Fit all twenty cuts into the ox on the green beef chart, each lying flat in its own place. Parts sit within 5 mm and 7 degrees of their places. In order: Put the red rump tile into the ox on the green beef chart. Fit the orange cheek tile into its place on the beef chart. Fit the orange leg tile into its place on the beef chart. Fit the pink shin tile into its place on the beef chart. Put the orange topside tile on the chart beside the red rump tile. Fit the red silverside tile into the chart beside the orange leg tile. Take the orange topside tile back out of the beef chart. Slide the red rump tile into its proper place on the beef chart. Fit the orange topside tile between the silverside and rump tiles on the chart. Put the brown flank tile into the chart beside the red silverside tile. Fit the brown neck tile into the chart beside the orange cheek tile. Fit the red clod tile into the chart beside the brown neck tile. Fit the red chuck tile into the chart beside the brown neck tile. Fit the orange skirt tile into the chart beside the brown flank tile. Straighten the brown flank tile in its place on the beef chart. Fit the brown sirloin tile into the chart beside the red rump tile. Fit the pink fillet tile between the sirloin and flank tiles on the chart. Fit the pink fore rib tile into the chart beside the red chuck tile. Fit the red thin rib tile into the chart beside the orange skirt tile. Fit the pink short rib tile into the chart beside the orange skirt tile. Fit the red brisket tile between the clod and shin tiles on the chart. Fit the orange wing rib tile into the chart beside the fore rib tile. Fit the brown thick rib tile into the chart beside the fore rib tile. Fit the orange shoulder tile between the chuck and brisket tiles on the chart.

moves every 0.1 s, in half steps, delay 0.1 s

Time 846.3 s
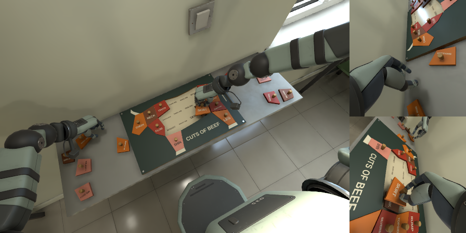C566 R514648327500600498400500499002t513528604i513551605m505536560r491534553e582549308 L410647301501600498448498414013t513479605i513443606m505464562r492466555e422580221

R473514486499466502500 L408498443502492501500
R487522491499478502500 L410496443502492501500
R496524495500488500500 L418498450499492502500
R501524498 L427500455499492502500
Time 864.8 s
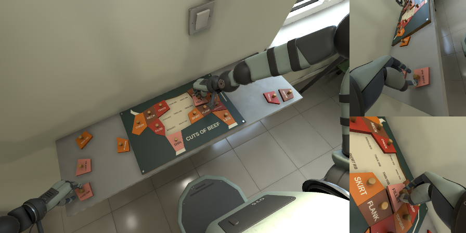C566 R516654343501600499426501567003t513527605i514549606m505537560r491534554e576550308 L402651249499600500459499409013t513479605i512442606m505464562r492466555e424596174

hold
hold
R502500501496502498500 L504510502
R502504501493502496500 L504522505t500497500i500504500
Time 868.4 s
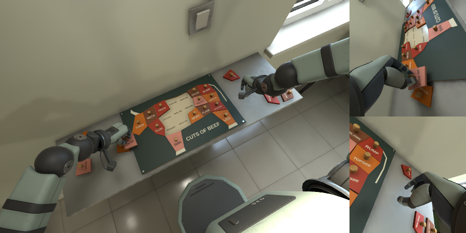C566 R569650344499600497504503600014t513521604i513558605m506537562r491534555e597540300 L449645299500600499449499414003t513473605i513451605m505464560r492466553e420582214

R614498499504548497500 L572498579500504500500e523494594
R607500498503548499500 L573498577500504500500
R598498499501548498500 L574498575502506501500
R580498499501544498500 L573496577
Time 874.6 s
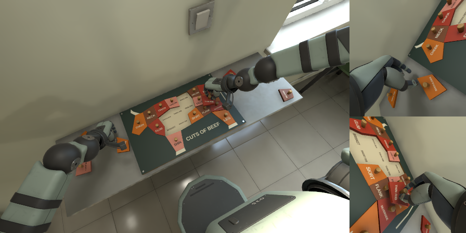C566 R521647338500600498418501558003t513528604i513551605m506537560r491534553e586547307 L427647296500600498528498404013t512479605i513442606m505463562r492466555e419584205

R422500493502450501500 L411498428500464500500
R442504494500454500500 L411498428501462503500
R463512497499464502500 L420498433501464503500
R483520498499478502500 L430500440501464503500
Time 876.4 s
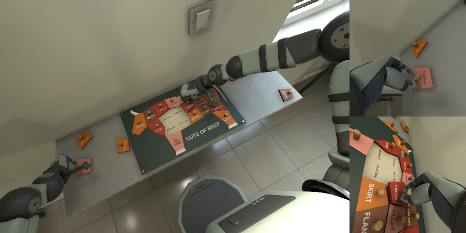C566 R504654337500600498402500518003t513528604i513551605m506537560r491534553e576557312 L396651272500600500571500430013t512479605i513442606m505463562r492466555e420590188

hold
L503498499
R503500499 L503500499
R504502500496498503500 L502510501
R504504500494498503500 L502522501t501496500i500502500
R504508500 L504526502t500493500i500506500
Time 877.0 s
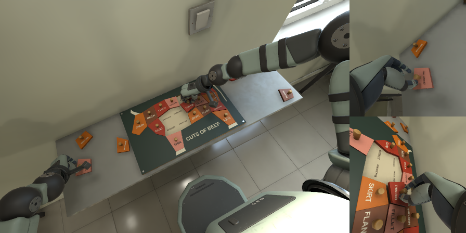C566 R504654337499600498402499518003t513528604i513551605m506537560r491534553e576557313 L396652272500600500571500430013t512479605i513442606m505463562r492466555e420590188

R503508499496500503500 L503522499
R503508499499500502500 L503512499t500494500i500506500
R504508497t500502500 L503502499t500494500i501506500
R504508497500498500500t500501500i500499500 Lt500494500i501506500
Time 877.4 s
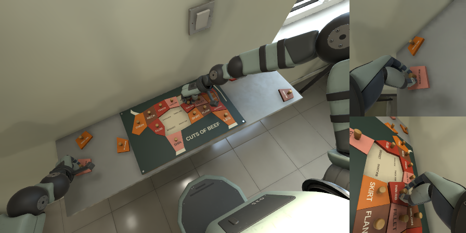C566 R504656337497600495402498518003t513528604i513551605m506537560r491534553e577559314 L396657273500600500571500430004t512472605i513448606m505463562r492466555e420591189

R505506496500496500500t500499500i500501500 Lt500497499i500504499
R504502497 Lm500500499r500500499
Rt500499500i500501500 Lm500500498
Rt500498500i500502500 Lr500500498
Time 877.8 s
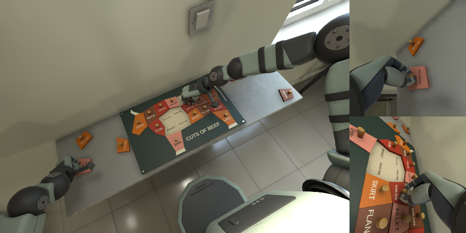C566 R505658337498600495401499516004t513527605i513551605m506537560r491534553e577560314 L396657273500600500571500430003t512472605i513449606m505463562r492466555e420591189

Rt500497500i500503500
Rt500495500i500505500m500500501r500500501
Rt500495500
Ri499503500m500500502r500500502
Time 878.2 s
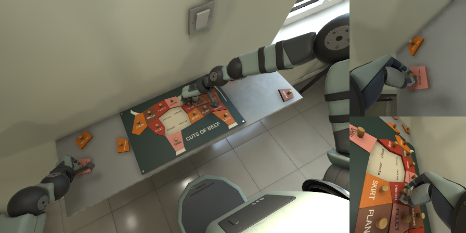C566 R505658337498600495401499516010t513524605i513555605m506537560r491534553e577560314 L396657273500600500571500430003t512472605i513450606m505463560r492466553e420591189

R503496499 L503494499
R503482499 L503474499
R503468499i500501500 L506454501500504500500
R504464497 L518446505500510500500
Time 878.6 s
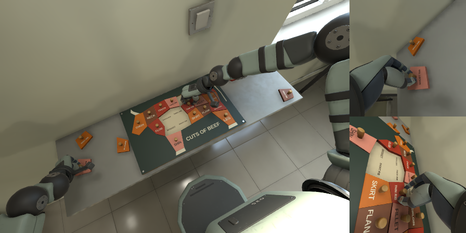C566 R504655337498600495401498516013t512521605i512557605m506537562r491534555e577558313 L396654273500600500571500429003t512472605i513450606m505463560r492466553e420590189

R504470497 L528454510500516500500
R506480501 L548466521500522500500
R512488507500498500500 L566478530500528500500
R527496517500496500500 L582488537500530500500
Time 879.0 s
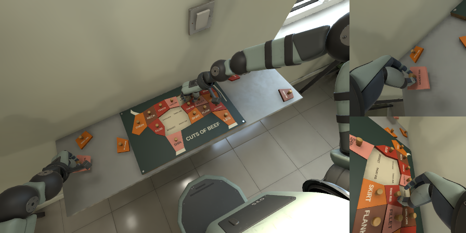C566 R505650337498600495401498516014t512521605i513558605m506537562r491534555e579555312 L403646276500600500561500421003t512472605i513450606m505463560r492466553e420588190

R540498528502494501500 L594494541500530500500
R558498540503492499500 L597498542500530500500
R570498551503490499500 L597498542500530500500e497488553
R578498557501490498500 L597498542500530500500e498490555
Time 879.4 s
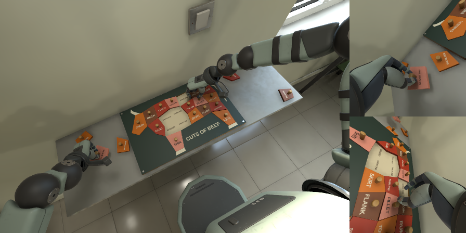C566 R512650342498600496401499512014t512521605i513558605m506537562r491534555e584556313 L420645283500600500545500411003t512472605i513450606m505463560r492466553e419585196

R582500559500490500500 L597498542500530500500
R584500560502490501500 L597498542501530498500
R586500559503490499500 L598498541501530498500
R585498558503490499500 L596498541500530500500
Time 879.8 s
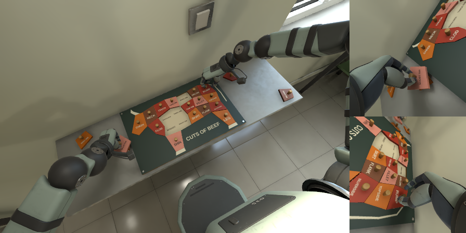C566 R529650355498600497400498504014t512521605i513558605m506537562r491534555e593559315 L440645293500600500524500403003t512472605i513450606m505463560r492466553e419582208

R582498559501490498500 L596498541500532500500
R580500558501490498500 L596498541500530500500t501497499i500502499m500500499e519492576
R576500554503490499500 L596498541500530500500
R562498542502490501500 L594498541500530500500
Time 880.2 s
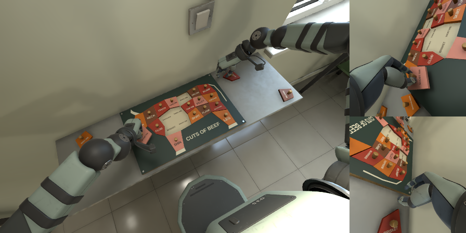C566 R548650369499600498400499496014t512521605i513558605m506537562r491534555e600567318 L463645303500600500499500400003t512472605i513449606m505463560r492466553e424579227

R545498531502492501500 L594498541501530498500
R528500519501494498500 L596498541501530498500
R515504510 L591498541500530500500e540502573
R504510502 L582502537500530500500
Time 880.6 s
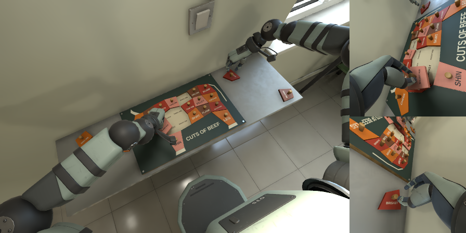C566 R557650376500600499400499490014t512521605i513558605m506537562r491534555e601572319 L483645312500600499477499403003t513472605i513449606m505463560r492466553e432577243

R499514497 L572506531501530498500
R498516495 L554514522503526499500
R500516496 L534522513502520501500
L516526504500512500500
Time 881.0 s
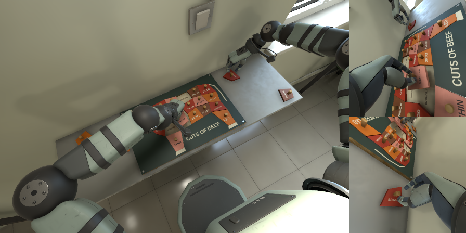C566 R557654376500600499400500490014t512521605i513558605m506537562r491534555e601575320 L497647318500600500458500409003t513472605i513449606m505463560r492466553e438579251

R497502496 L505524498501506498500
R497498496 L501514498
hold
L499498497
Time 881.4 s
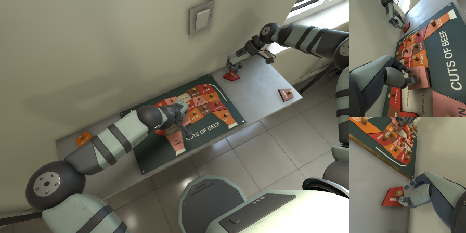C566 R557655376500600499400500490014t512521605i513558605m506537562r491534555e601575320 L498651319500600500454500411003t513472605i513449606m505463560r492466553e438581252

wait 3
R498498495 L497498496
R497496494 L496498495
R497496494
hold
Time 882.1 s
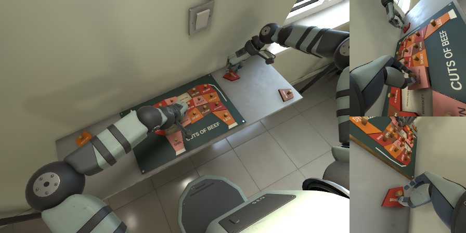C566 R557655376500600499400500490014t512521605i513558605m506537562r491534555e601574320 L498651319500600500455500411003t513472605i513449606m505463560r492466553e438581252

hold
R499510497502498501500 L498502499500504500500
R499520497t500502500i500498500 L498504499501508498500
R499524497t500506500i500495500 L496506498
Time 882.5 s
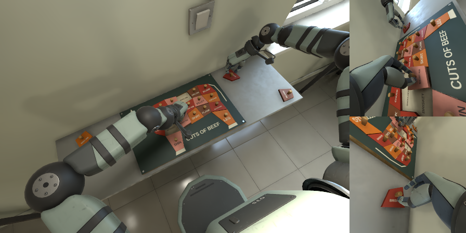C566 R557656376499600499401499490014t512521605i513558605m506537562r491534555e601576320 L498652319500600500453500412003t513472605i513449606m505463560r492466553e437582251

R499518497 L497506496501504498500
R500510496t500505500i500495500 L500506496
Rt500505500i501495500 L502506496500500500500
Rt500505500i501495500 L502508496
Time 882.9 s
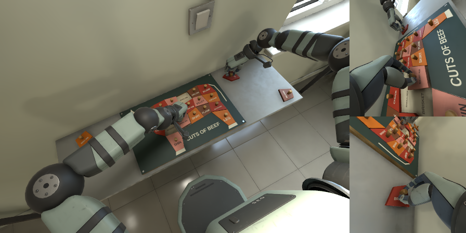C566 R557660376499600499401499490005t513527605i513552605m506537562r491534555e600578321 L497653319501600500451501413003t513472605i513449606m505463560r492466553e437583251

Rt500505500i501494500 L502510496500502500500
Rt500502499i500497499 L502508496500504500500t500499500i500501500
Rm500500499r500500499 L502506496500504500500t500501500i500499500
L502502496500504500500
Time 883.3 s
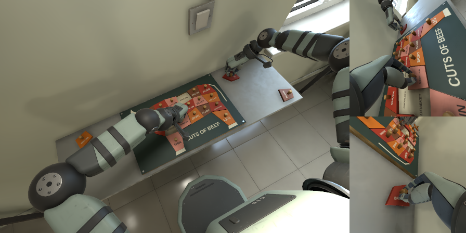C566 R557660376499600500401499490003t512528605i513550606m506537562r491534555e600578321 L498655318501600500449501414003t513472605i513449606m505463560r492466553e437584252

Rm500500498r500500498 Lt500501500i500499500
Lt500501500i500498500
Lt500503500i499496500
Lt500506500i499494500m500500501r500500501
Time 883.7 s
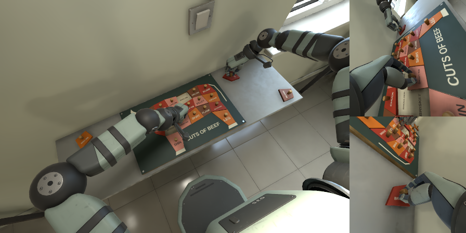C566 R557660376499600499401499490003t512528604i513550605m506537560r491534553e600578321 L498655318501600500448501415006t512474605i513447606m505463560r492466553e437584252

Lm500500502
R499498497 Li500497500r500500502
hold
R500488496500502500500 L499490497m500500501
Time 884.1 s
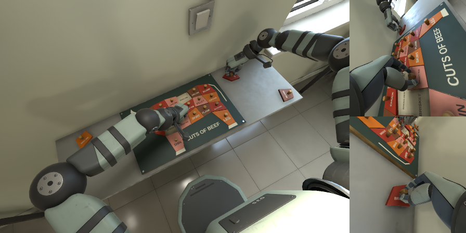C566 R557660376499600499401499490003t512528604i513550605m506537560r491534553e600578321 L498655318501600500448501415013t512479605i512442606m505463562r492466555e437584252

R498466495500506500500 L499474497e499494497
R499448493500514500500 L497462496500496500500
R500448487500526500500 L494464494500492500500
R502458479500540500500e527442474 L483472493499486497500
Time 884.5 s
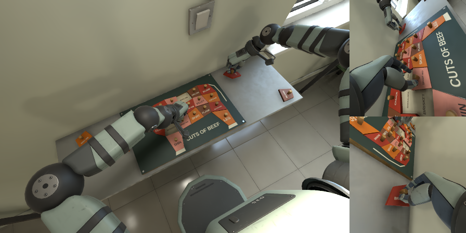C566 R557652375499600499400499500003t512528604i513550605m506537560r491534553e603570318 L498649318501600500450501413014t512479605i513442606m505463562r492466555e437581251

R502472471500552500500e534442466 L466482491497478496500
R502482462500560500500 L445490489498468495500
R503492456500564500500 L423496487498462495500
R503494452500566500500 L407498483498458495500
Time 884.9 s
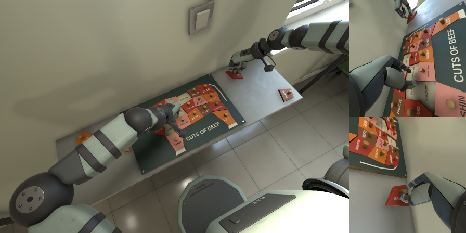C566 R557648369499600499409499540003t512528604i513550605m506537560r491534553e610558310 L487647317505600499470501405014t512479605i513442606m505463562r492466555e432580244

R501498451499566497500 L398498480499458493500e463512442
R502500454499564497500 L393498480499458493500e465512438
R501504460500564500500 L389500480499458493500e470514441
R502514467502560501500 L389500480499458493500
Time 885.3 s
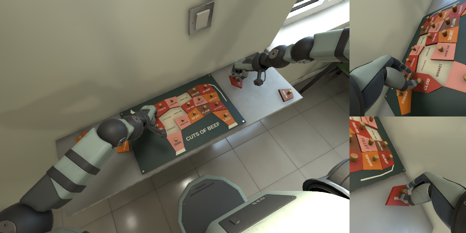C566 R558648359500600499437501578003t512528604i513550605m506537560r491534553e611550305 L465647313510599501500501400014t512479605i513442606m505463562r492466555e425582231

R501530476500550500500 L390500481501456494500
R501540485500536500500 L390500481501456494500
R501544494500522500500 L390498481501458494500
R501538498500512500500t501501500i500499500 L393498480501458494500
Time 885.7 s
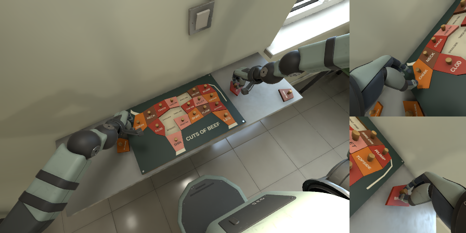C566 R558656356500600499461501592003t512528604i513550605m506537560r491534553e604551308 L442647310515599505531500405014t512479605i513442606m505463562r492466555e421583220

R501526498t500501500i500499500 L394498478503456495500e492510464
R501514498t500499500i500501500 L394498478503456495500e494512469
L394498478503458495500e495512479
R501500498t500498500i500502500 L391498479504458497500
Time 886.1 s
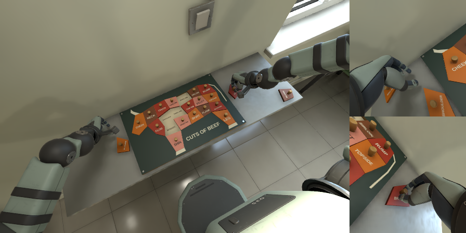C566 R558660356500600499463501593005t513527605i513551606m506537560r491534553e603553310 L419647306517598512559499419014t512479605i513442606m505463562r492466555e419585213

L393498480504458497500
Rt500495500i500505500 L398500480505456496500
Rt500495500i499506500m500500501r500500501 L409500484506456497500
Ri499506500r500500502 L426506486505460498500
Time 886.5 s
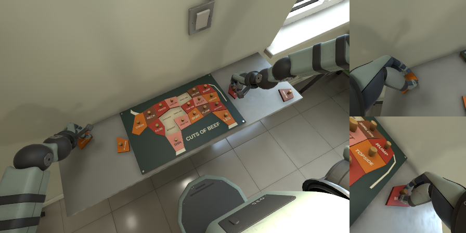C566 R558660356500600499463501593010t512523605i513555606m506537560r491534553e603553310 L397647302515597520581499442014t512479605i513442606m505463562r492466555e419586211

Rm500500502 L449512489505468498500
Ri500501500 L471516491503476499500
L487518495502486501500
L496514498502494501500
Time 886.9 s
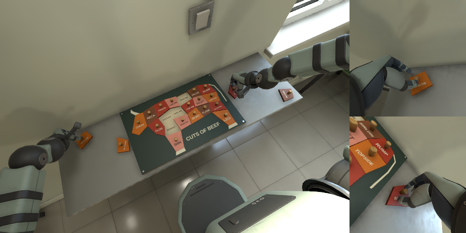C566 R558660356500600499463501593014t512521605i512558606m506537562r491534555e603553310 L389650301512596525590500457014t512479605i513442606m505463562r492466555e419587213

hold
hold
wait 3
R504500500 L505498498
L507498499
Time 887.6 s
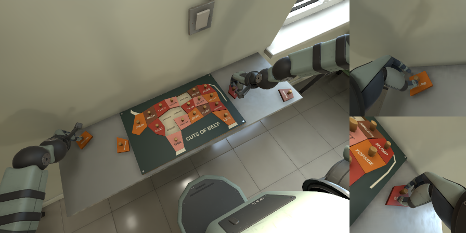C566 R558660356500600499463501593014t512521605i513558606m506537562r491534555e603553310 L389651301512596525591500458014t512479605i513442606m505463562r492466555e419588213

R504500500 L504498500
hold
hold
R501486498
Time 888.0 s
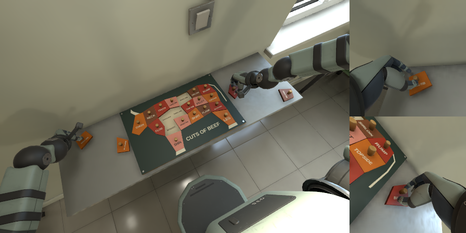C566 R558660356500600499463501593014t512521605i513558606m506537562r491534555e603554310 L389651301512596525591500458014t512479605i513442606m505463562r492466555e419588213

R501474498500498500500
R501470498500494500500
R502474496500486500500
R501482498500474500500
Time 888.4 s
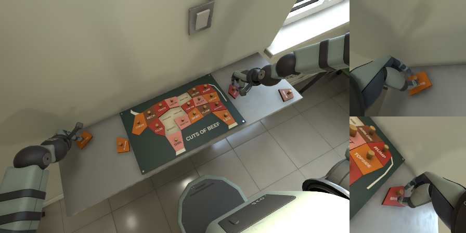C566 R558655356500600499458501591014t512521605i513558606m506537562r491534555e605550307 L389652301512596525591500458014t512479605i513442606m505463562r492466555e419588213

R502490501500464500500
R500494500500454500500e537518499
R500498500500446500500
R500500500499444502500
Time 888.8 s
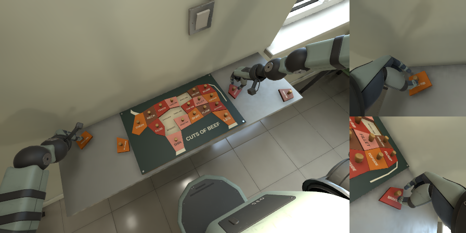C566 R557653356500600499432501573014t512521605i513558606m506537562r491534555e612553306 L390652301512596525591500458014t512479605i513442606m505463562r492466555e419588213

R498498499502444501500
R496500498502442501500
R498500499500442500500
R498502499500444500500
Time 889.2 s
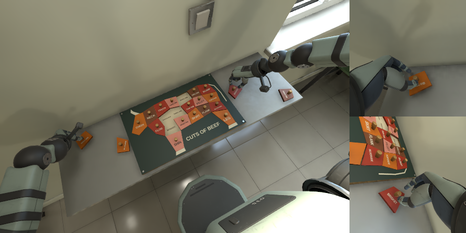C566 R557653356500600499408500540014t512521605i513558606m506537562r491534555e613556308 L390651301512596525591500458014t512479605i513442606m505463562r492466555e419588213

R498502499500446500500
R499504497500458500500
R501504498500472500500
R501502498500486500500
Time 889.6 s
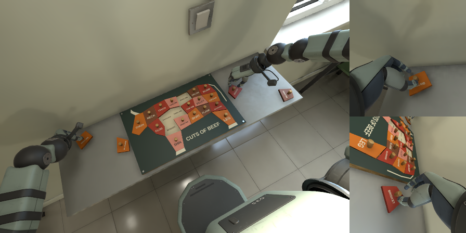C566 R556654356500600499400500510014t512521605i513558606m506537562r491534555e610559311 L390652301512596525591500458014t512479605i513442606m505463562r492466555e419588213

hold
hold
hold
R502508496
R500520496499500502500t500503500i500497500
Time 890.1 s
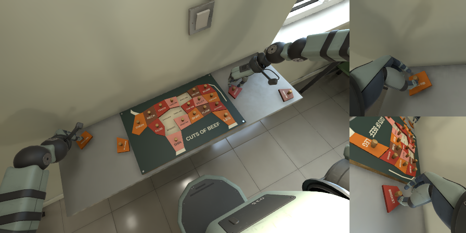C566 R556655356500600499400500508014t512521605i513558606m506537562r491534555e610560311 L390651301512596525591500458014t512479605i513442606m505463562r492466555e419588213

R500524496t500506500i500494500
R501522498
R503512499t500505500i500494500
Rt500505500i501494500
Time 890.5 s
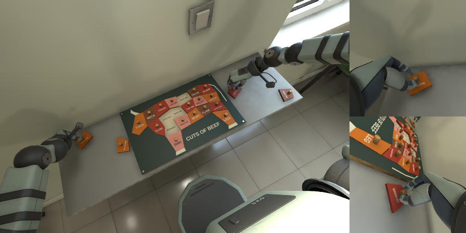C566 R556660356499600499400499507006t512526605i513552606m506537562r491534555e609563313 L390652301512596525591500458014t512479605i513442606m505463562r492466555e419588213

Rt500505500i501494500
Rt500501500
Rt501503499i501496499
R501496498m500500499r500500499
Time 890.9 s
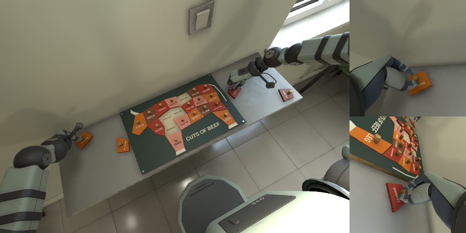C566 R556659356499600499400499508004t512527605i513549606m506537562r491534555e610563313 L390651301512596525591500458014t512479605i513442606m505463562r492466555e419588213

R501476498m500500498
R498454495500502500500t500503499r500500498
R489448487500506500500
R476454481500510500500
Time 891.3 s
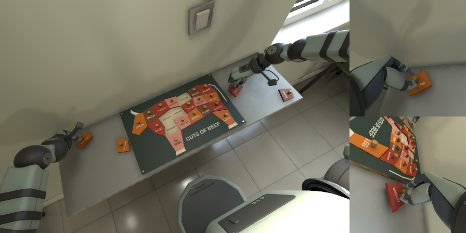C566 R555652355499600499400499509004t513527605i514549606m506537560r491534553e610558310 L390651301512596525591500458014t512479605i513442606m505463562r492466555e419588213

R456466472500512500500
R439480461500514500500
R424490451500516500500
R414496445500518500500e454484501
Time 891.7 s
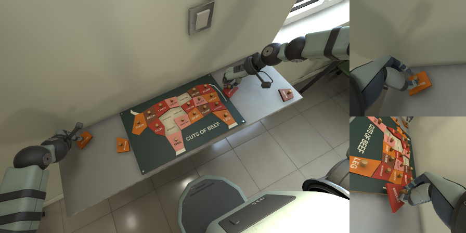C566 R543648348499600499402500519004t513527605i514549606m506537560r491534553e606552308 L390651301512596525591500458014t512479605i513442606m505463562r492466555e419588213

R408498443500518500500e444486502
R409500441500516500500e436486502
R409498441502516501500e426486499
R410498443500516500500e419488496
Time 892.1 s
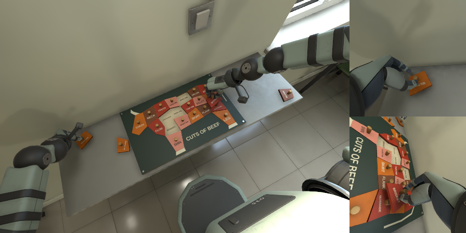C566 R524647336500600499405500531004t513527605i514549606m506537560r491534553e593548307 L389651301512596525591500458014t512479605i513442606m505463562r492466555e419588213

R410500443500518500500e413490490
R410500443500518500500
R409498441502516501500
R410496443501516503500
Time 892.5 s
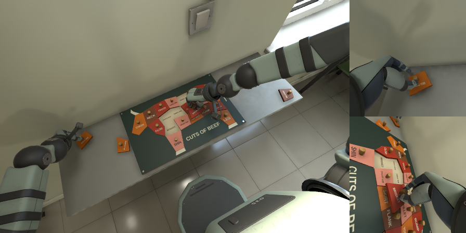C566 R504648324500600499410501543004t513527605i514549606m506537560r491534553e574546304 L389652301512596525591500458014t512479605i513442606m505463562r492466555e419588213

R415498446499518502500
R424500451500518500500
R440502459500516500500
R457504470500512500500
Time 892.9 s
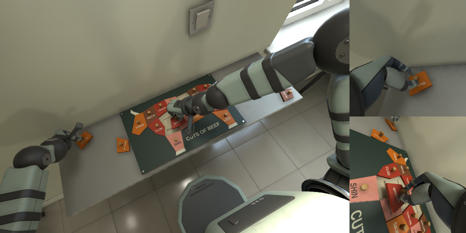C566 R488648314500600499415501553004t513527605i514549606m506537560r491534553e557546296 L389652301512596525591500458014t512479605i513442606m505463562r492466555e419588213

R475514482499508502500
R489522492501506503500
R497526496
R501522498500502500500
